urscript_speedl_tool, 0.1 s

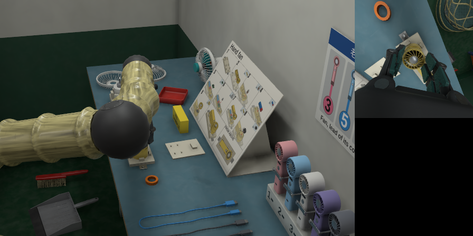R -107 850 1308, 0 100 0, -83 0 55, 52. Base. Camera 929, 1 51 86, 100 -2 0

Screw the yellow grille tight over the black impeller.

speedl(in_tool([0.005, -0.004, 0.026, 0.00, 0.00, 0.00]), a=5)
rq_move(143)
set_base([0.000, 0.000, 0.00])
